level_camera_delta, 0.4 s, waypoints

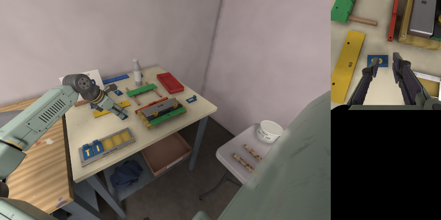R -227 461 512, 35 87 36, 72 0 -70, 32. Camera 516, 0 66 75, 100 0 0

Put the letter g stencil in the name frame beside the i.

R505520503500500500468
